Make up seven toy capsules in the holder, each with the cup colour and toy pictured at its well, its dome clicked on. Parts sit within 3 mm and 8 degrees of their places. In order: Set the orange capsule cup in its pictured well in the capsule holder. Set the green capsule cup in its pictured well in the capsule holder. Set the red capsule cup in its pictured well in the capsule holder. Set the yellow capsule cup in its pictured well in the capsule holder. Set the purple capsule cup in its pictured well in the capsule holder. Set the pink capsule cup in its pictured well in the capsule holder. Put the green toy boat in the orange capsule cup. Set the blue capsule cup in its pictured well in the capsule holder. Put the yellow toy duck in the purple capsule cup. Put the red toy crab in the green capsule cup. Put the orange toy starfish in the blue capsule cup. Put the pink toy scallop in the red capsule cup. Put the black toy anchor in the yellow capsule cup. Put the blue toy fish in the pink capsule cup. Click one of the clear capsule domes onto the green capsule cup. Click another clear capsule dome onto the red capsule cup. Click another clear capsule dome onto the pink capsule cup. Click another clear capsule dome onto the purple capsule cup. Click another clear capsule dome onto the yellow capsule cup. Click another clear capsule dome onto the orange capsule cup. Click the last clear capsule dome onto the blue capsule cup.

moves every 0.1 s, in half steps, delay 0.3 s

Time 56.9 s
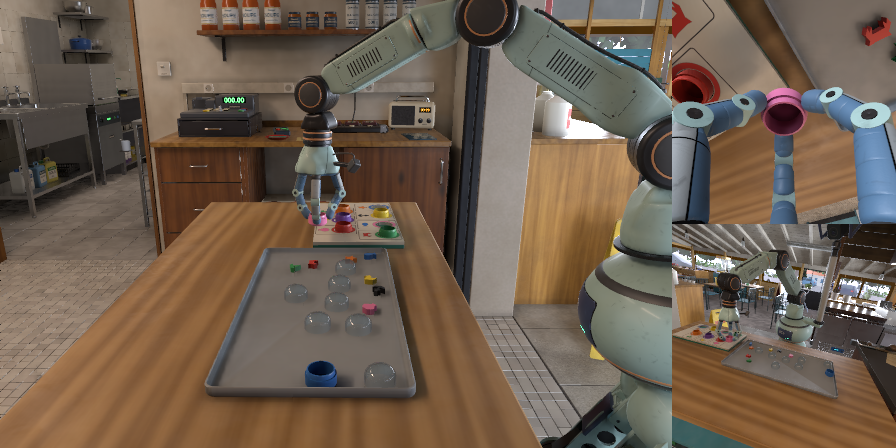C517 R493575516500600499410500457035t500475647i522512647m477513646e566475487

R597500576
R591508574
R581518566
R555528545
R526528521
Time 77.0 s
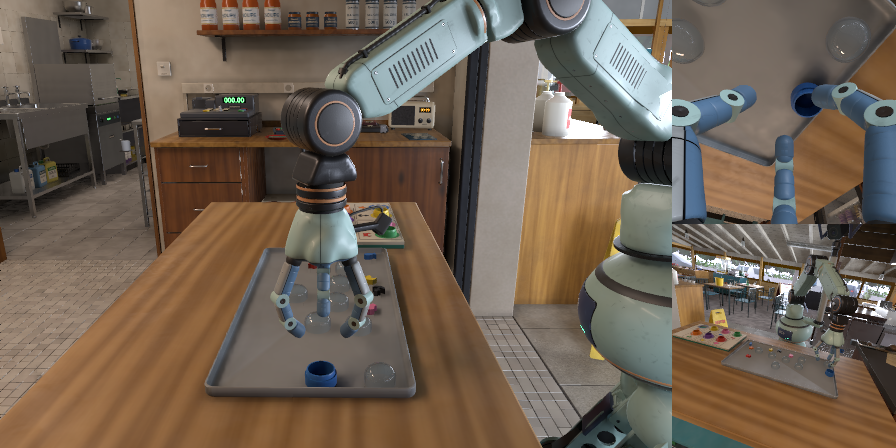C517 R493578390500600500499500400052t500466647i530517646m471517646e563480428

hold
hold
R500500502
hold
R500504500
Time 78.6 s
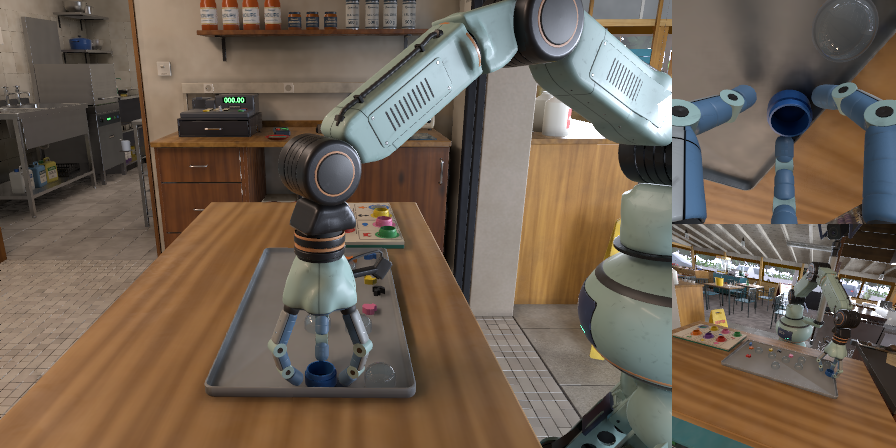C517 R493588388500600500499500400052t500466647i530517646m471517646e560485426

Rt500505500
Rt500504501i497498501m503498501
Rt500500499i499500500m501500500
Rt500503498i495497498m505498498
Rm505498498
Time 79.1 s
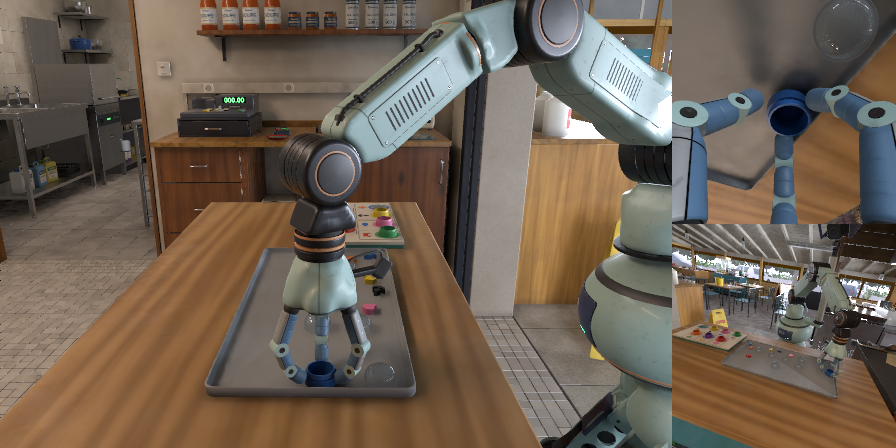C517 R493588387500600500499500400040t500473646i525514646m475514646e560485426

Rt500504499i494497498m506497498
Rt500502500
Rm505498499
hold
hold
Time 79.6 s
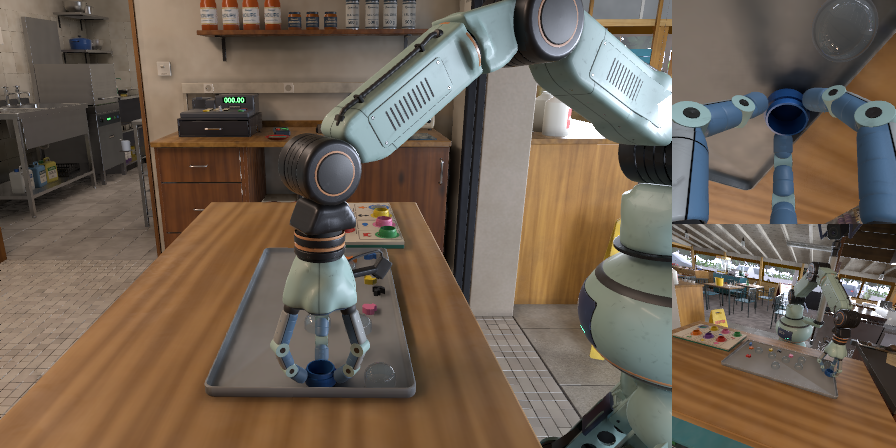C517 R493588387500600500499500400035t500477645i524512646m476513646e560485426

R500482500
R502462506
R507442526
R511436554
R516454588
R518480612
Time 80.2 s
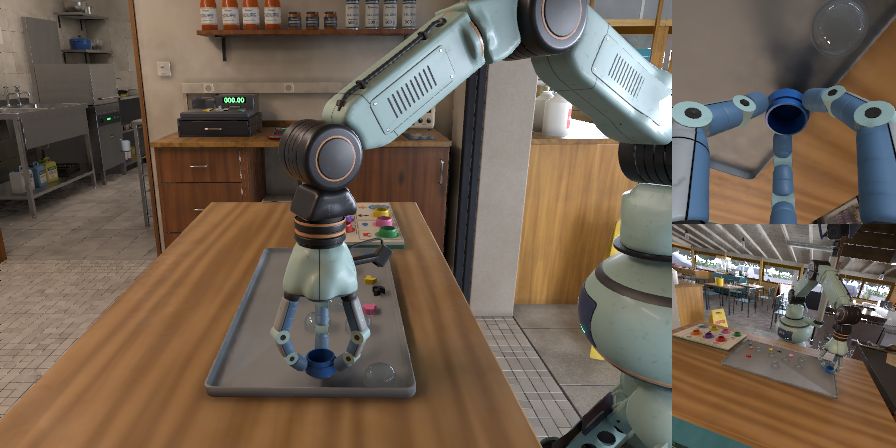C517 R493581390500600500499500400035t500477645i523512646m476512646e562480428

R520494622
R522498624
R522500624
R522500622
R522500624
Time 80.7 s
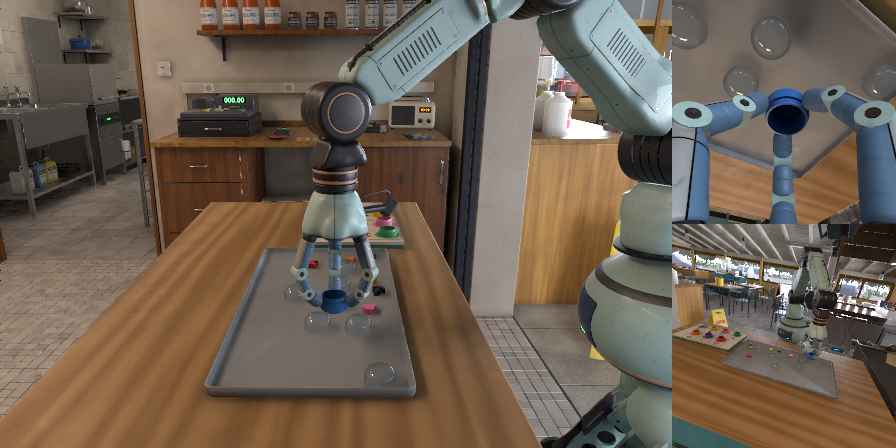C517 R498575419500600499499499400035t500477645i523512646m476512646e569467444

R520500622
R520500620
R522500622m506499499
R522498624i495498499m506499498
R522500624
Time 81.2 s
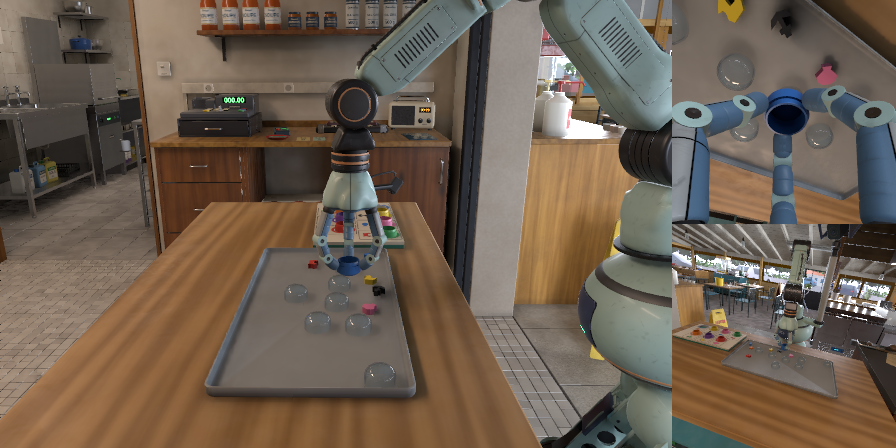C517 R503575449500600499499499400035t500477645i523512646m476512646e573461457

R520500622
R520500624i495499498
R522500624
R522500622t500502500
R522500624504500500500
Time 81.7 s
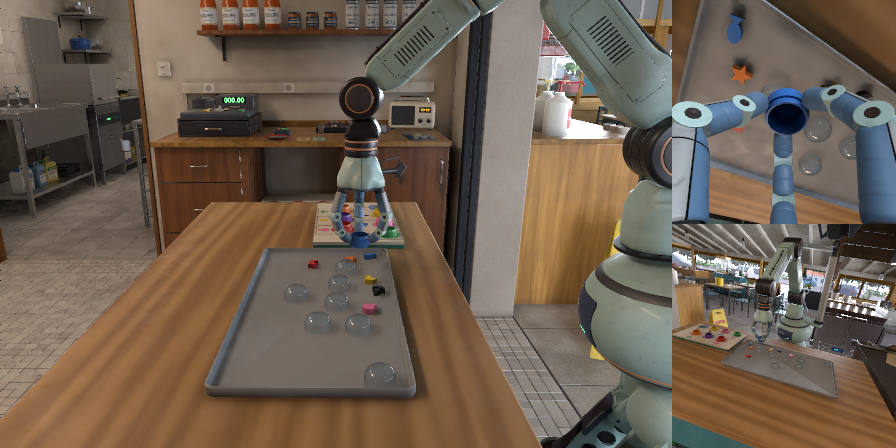C517 R510575486500600498499498400035t500477645i524512646m476513646e578459473

R520500624
R520500624
R520500622
R520500622
R522500622
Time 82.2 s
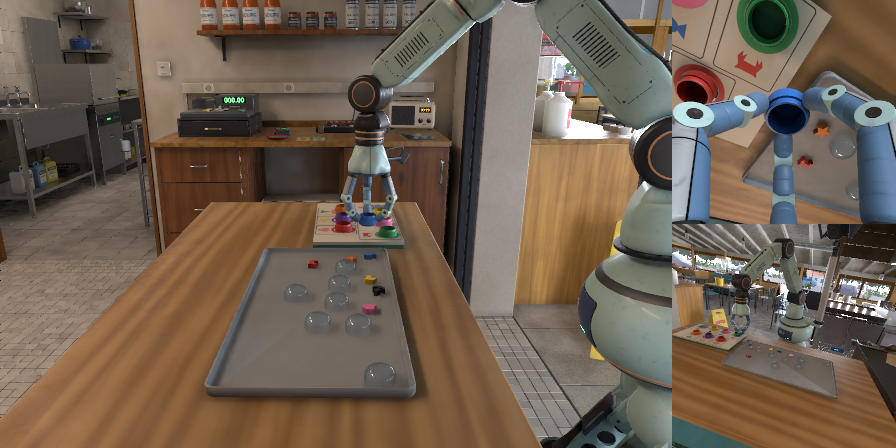C517 R515575519500600499499499400035t500477646i524512646m476513646e579462487

R522500626
R520500622
R520502622
R522502622
R520510616
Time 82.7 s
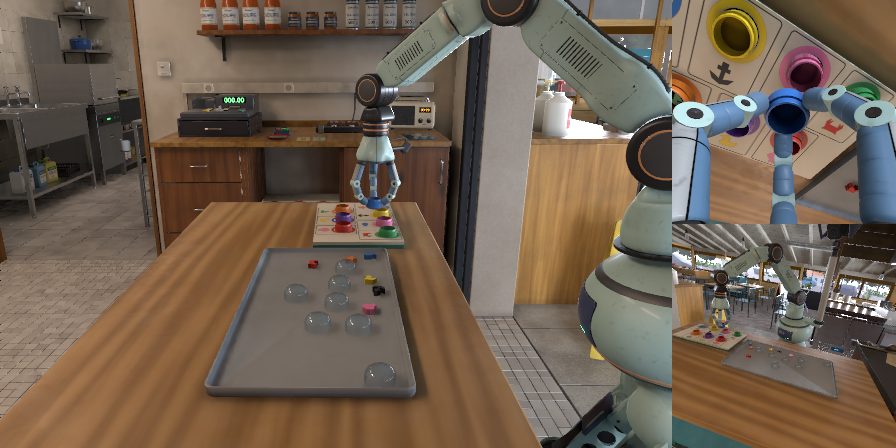C517 R521575553500600499499499400035t500477646i524512646m476513646e580471503

R518518606
R513526574
R507528538
R500520514t500502499i494500499m505499499
R500510504
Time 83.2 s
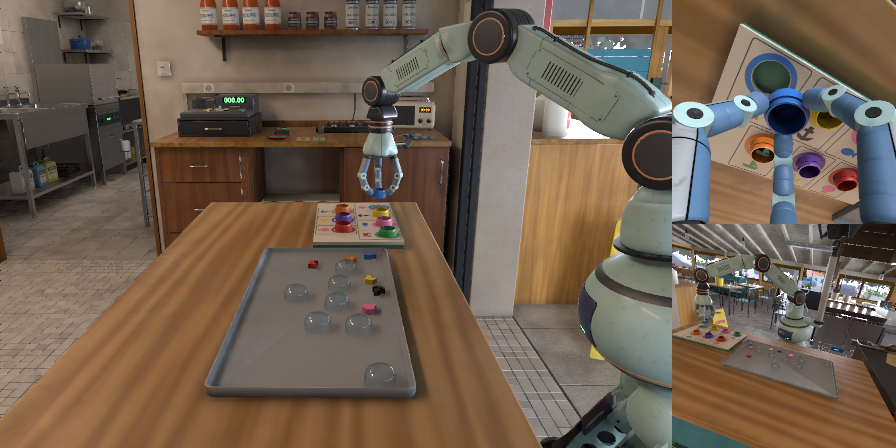C517 R526578581500600499499499400035t500477646i524512646m476513646e580487519

R500504500
Ri495498498
hold
hold
R500510500
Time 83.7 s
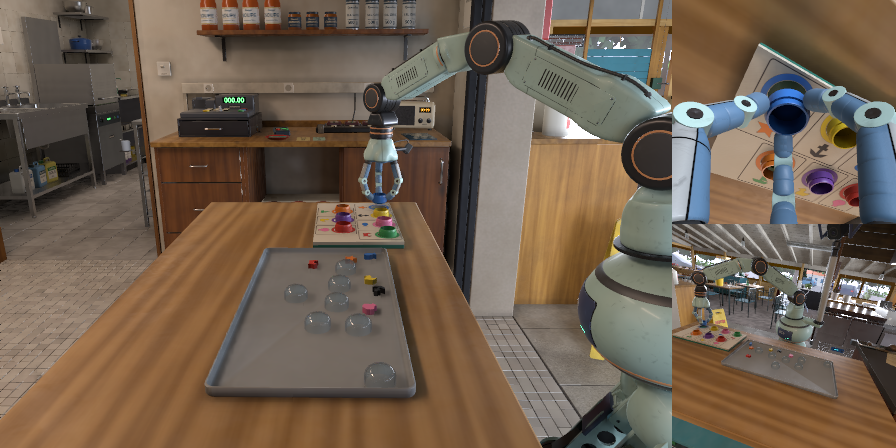C517 R526581583500600500499500400035t500478645i523513646m476513646e580489521

R502520500i495499499
R502522500m506499498
R500518500i496499499m505499498
R500512500t500501500i499499500m501500500
R500506500t500499500i501500500m499500500
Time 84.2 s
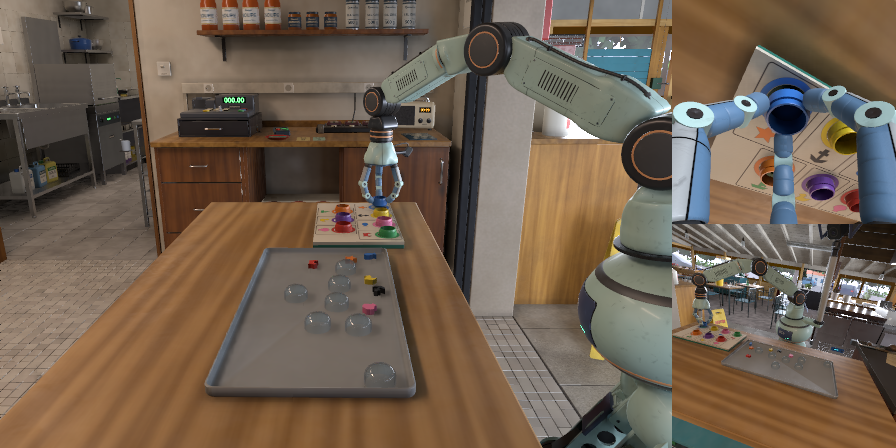C517 R527584583500600500499500400035t500478645i524513646m476513646e579491521

Rt500496500i503502500m497501500
Rt500495500i504502500m497502500
Ri503502500
Rt500497500i501501500m499501500
Rt500497501
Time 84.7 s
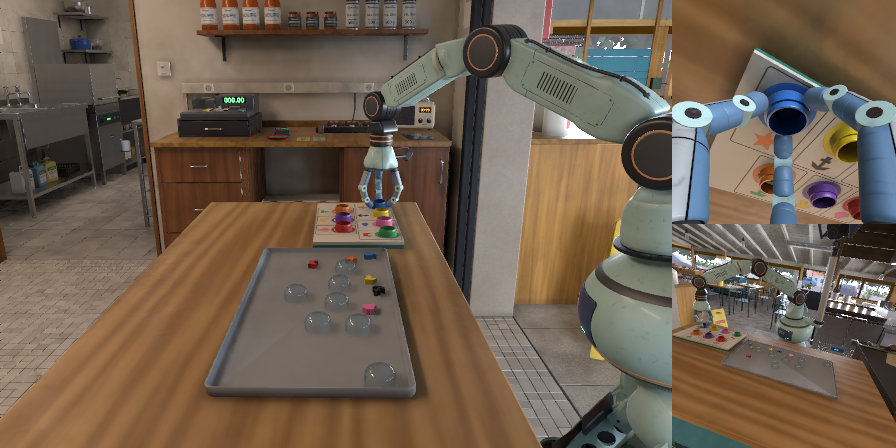C517 R527586583500600500499500400041t500475645i526514646m473515647e579491521

Rt500497501
Rt500497501i500501500
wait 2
R500482500
R500464494t500505500i496498500m505498500
R497450468500502500500
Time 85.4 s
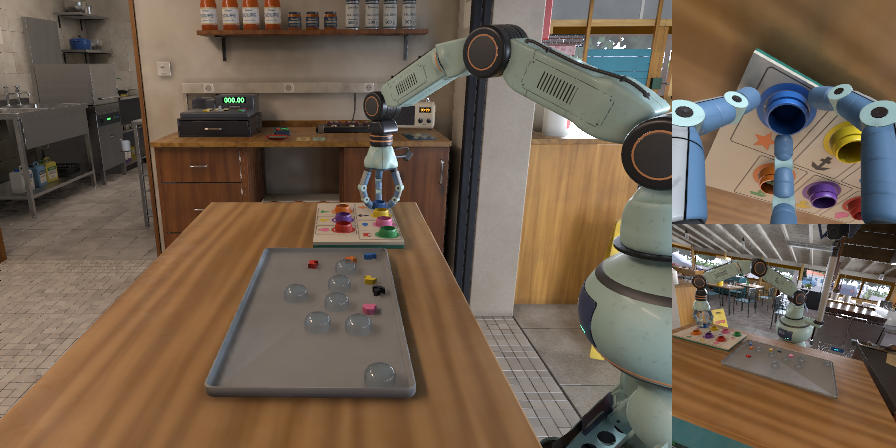C517 R527586583500600500499500400047t500469646i527516647m472515647e579491521

R491450436500504500500i496497500
R484464404500510500500t500503499i496497499m504498499
R484486384500514498500t500499500i500499500m500499500
R482496376498518498500t500500501i499500500m500499500
R482498374498520500500t500500501
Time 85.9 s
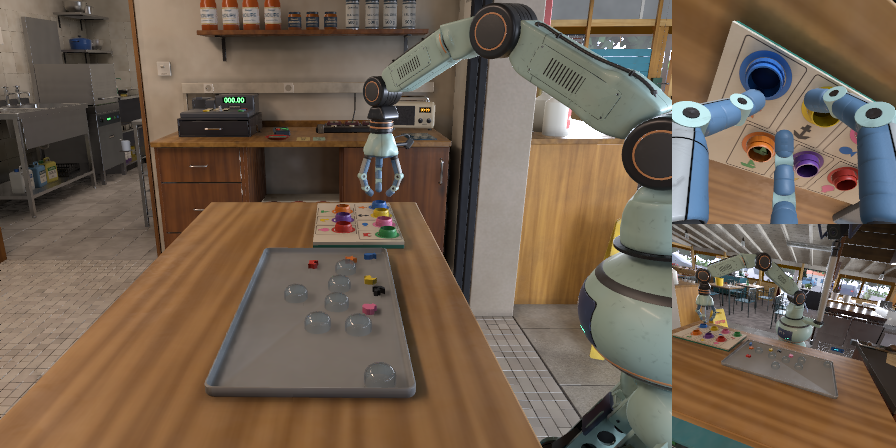C517 R525575570500600500495500400036t500474646i523513646m477513647e580478512

R482500374498522500500
R484500376498520500500
R482500374498520500500
R482500376498522500500
R482500376498522500500
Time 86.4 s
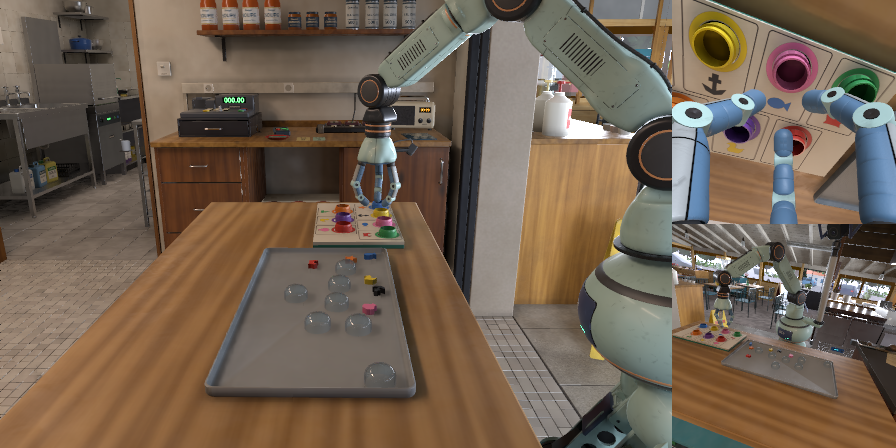C517 R520575536500600500477500403035t500474647i522513646m477513646e580465494

R482500374498520500500
R482500374498520500500
R482500374498522500500
R482502376498522500500
R482504376498520500500
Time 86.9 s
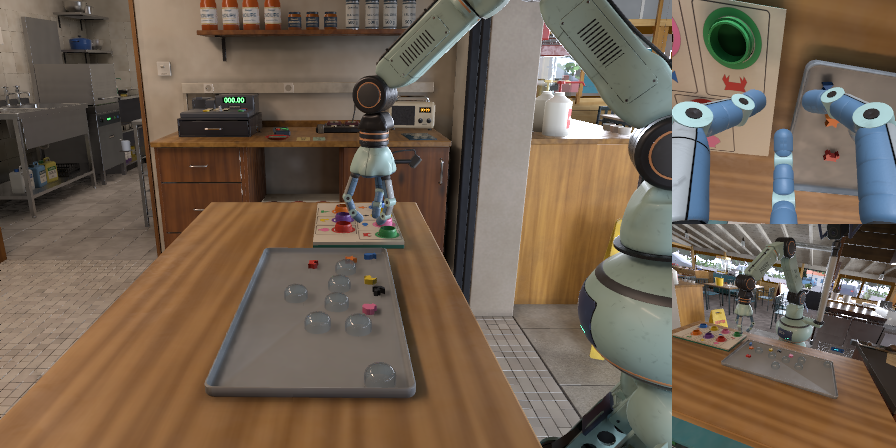C517 R515575503500600501458500409035t500474647i522513646m477513646e581458479

R482512382498518500500
R484522394498516500500
R489530428498512500500
R495532466498508500500
R498524488
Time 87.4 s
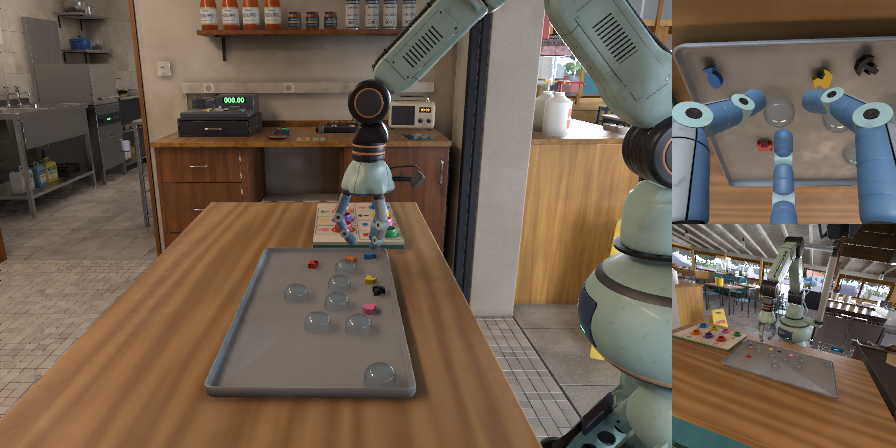C517 R511577473500600501443501418035t500474647i522513646m477513646e579457469

R498512498
hold
hold
hold
R500518500
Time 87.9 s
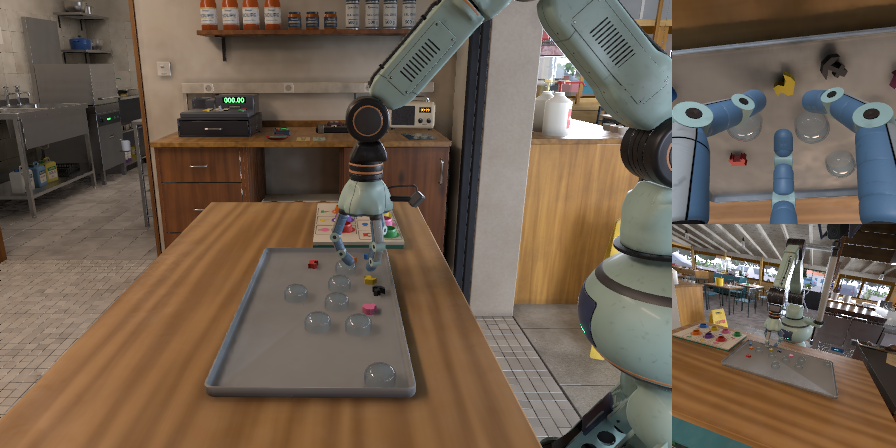C517 R510582466500600500439500420035t500474647i522513646m477513646e574460465

R500536500500502500500t500501500
R500540500t500502500i499499500m502500500
R500530500i498499500m503499500
R500516500i499499500m502500500
Rt500501500m501500500
Ri499499500m501500500
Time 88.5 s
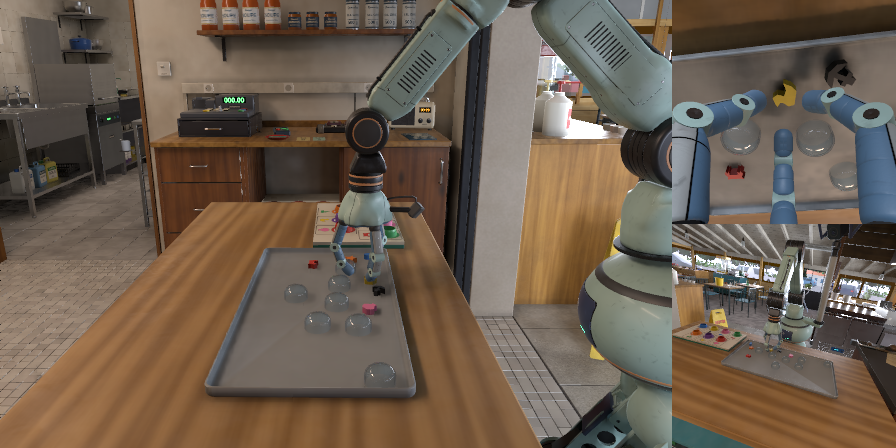C517 R510589465500600500439500421034t500476647i522513646m478513646e571464465

Rt500506500i496498500m504497500
hold
Rt500505500i496498500m504497500
Rt500501500i498499500m502499500
Rt500501499i499499499
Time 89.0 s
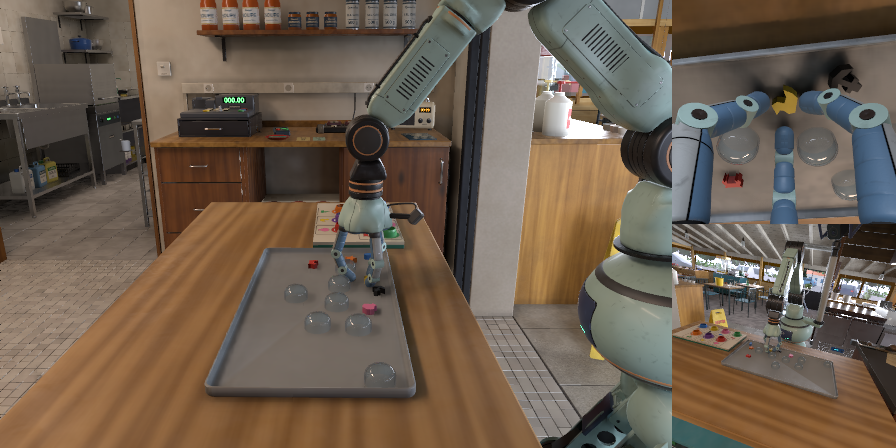C517 R510590466500600500439500421025t500481647i518511646m482510647e570464465

hold
hold
Ri500499500
hold
R500498500
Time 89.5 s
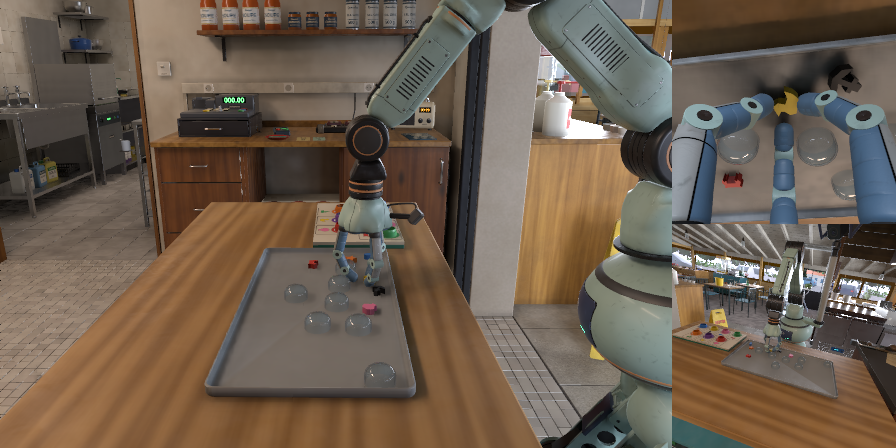C517 R510590465500600500439500421022t500482647i518511646m484509647e570464465

R500484500
R500468502i498498499
R500446512500502500500
R499432528500506500500i498499499
R495444560500518500500
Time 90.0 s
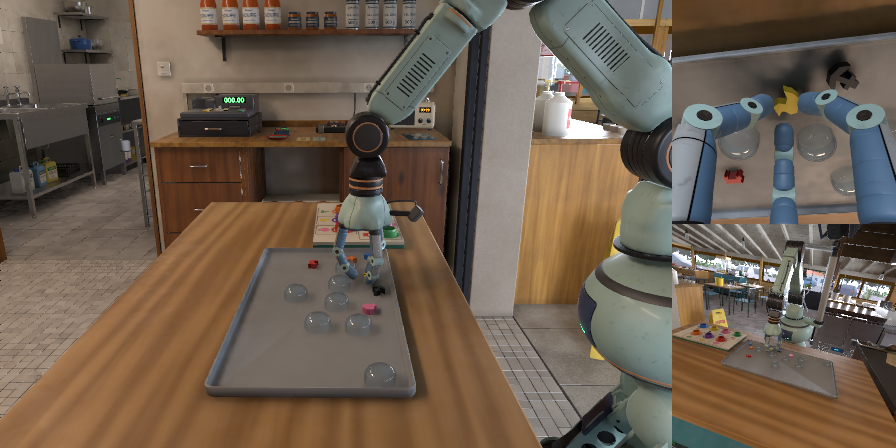C517 R510588466500600500439500421023t500482646i518511647m484509647e571463465

R490464592500530498500
R488484612500542498500
R490498614500548500500
R490500614500552500500
R490500614500552500500
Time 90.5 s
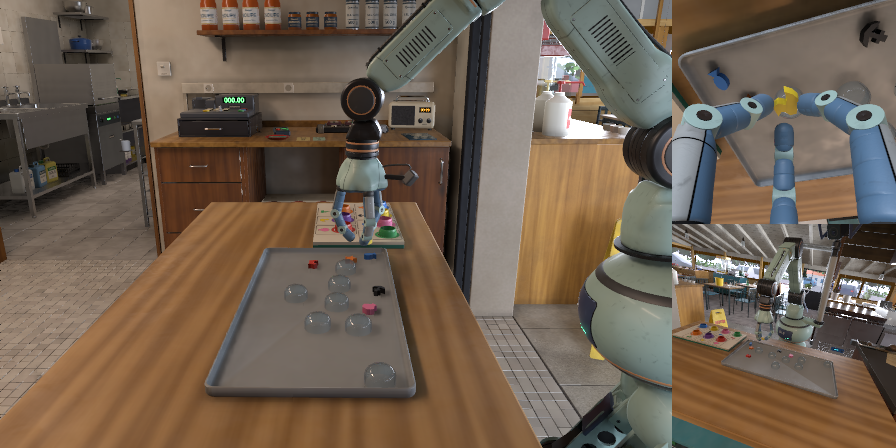C517 R508575484500600500423500436022t500482646i517511646m484509647e577459472

R490500614502552500500
R490500614502552500500
R490500612502550500500i499498500
R490500614502552500500
R488502614500552500500
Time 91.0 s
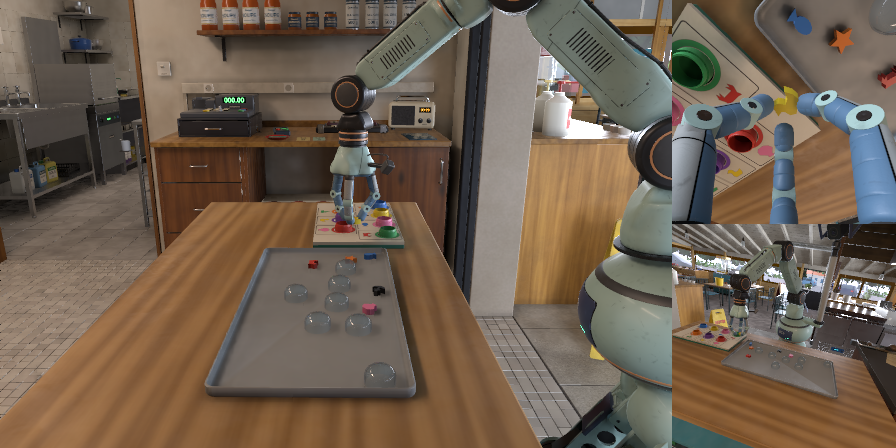C517 R505575516500600499402500480022t500482646i517511646m484509647e574466486

R488504614500550500500
R490512608502548500500
R492520594502546502500
R495526564502534502500i499499499
R497526532502520500500
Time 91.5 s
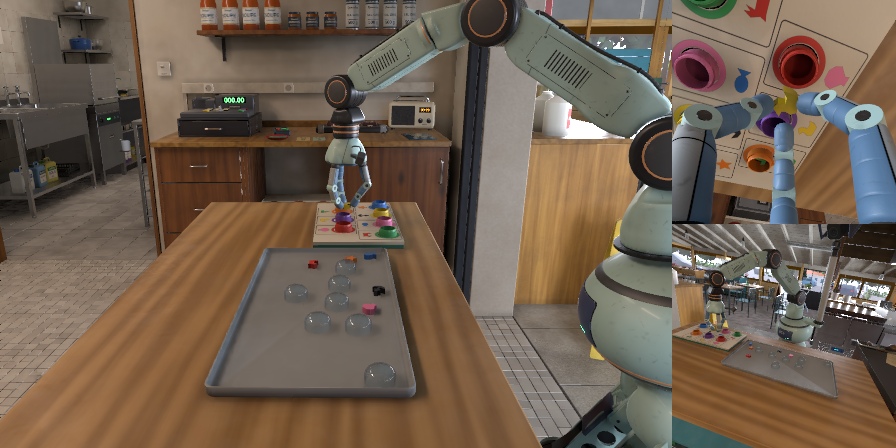C517 R503576546501600499404501527022t500482646i518510647m484509647e570481501

R498518510502508500500
R500512500
R500504498
hold
hold
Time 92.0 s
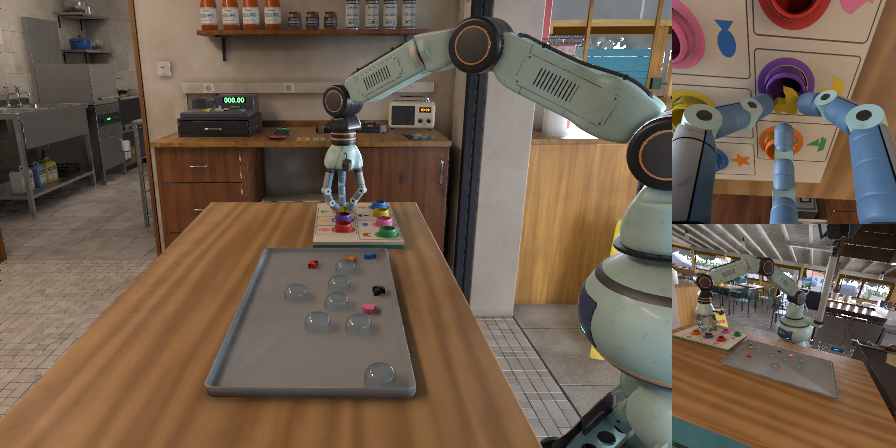C517 R502581555501600500410501544022t500482646i518511646m484509647e568489507

hold
R500504502500504500500
R502506502500506500500
R502506502i499500500
Rt500499500i501501500m499501500
Rt500496500i503502500m497502500
Rt500495500i505502500m496503500
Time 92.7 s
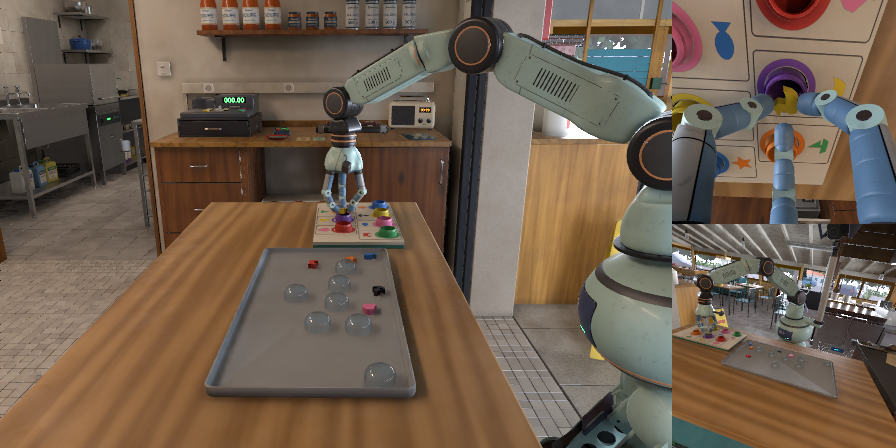C517 R502582555501600500411500546022t500482646i518511646m484509647e568489507

Rt500495500i503501500m496502500
Ri501500500
hold
hold
hold
